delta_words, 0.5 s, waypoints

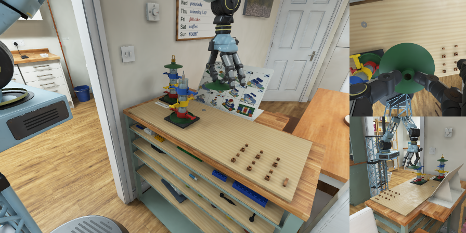R 196 202 723, 5 100 -4, 56 -6 -83, 19, tips 0 -22 174, 30 97 176, 0 20 177, -30 95 176. Camera 471, 0 48 88, 100 -1 0

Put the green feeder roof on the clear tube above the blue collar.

R left 102 up 77 away 32 tipleft 1 close 14t500523490i500500500m500465483r500500500
